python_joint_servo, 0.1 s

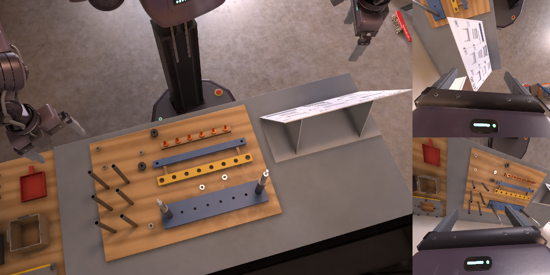R joints 13 125 -16 104 -73 39 95, 372 -492 429, 8 14 -99, -13 98 12, 110. L joints 156 39 -147 102 -76 43 -167, 464 297 475, 0 0 -100, -86 50 0, 110. Torso joints 862. Base. Camera 831 -284 1216, -36 15 -92, 45 89 -3
right.servo_j([0.223, 2.178, -0.285, 1.809, -1.268, 0.687, 1.655])
right.gripper.move(0.110)
left.servo_j([2.724, 0.687, -2.563, 1.784, -1.332, 0.759, -2.915])
left.gripper.move(0.110)
torso.move(0.862)
base.move(0.000, 0.000, 0.000)

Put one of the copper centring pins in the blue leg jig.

right.servo_j([0.343, 2.069, -0.398, 1.834, -1.259, 0.633, 1.549])
left.servo_j([2.722, 0.687, -2.563, 1.784, -1.330, 0.757, -2.914])
torso.move(0.863)
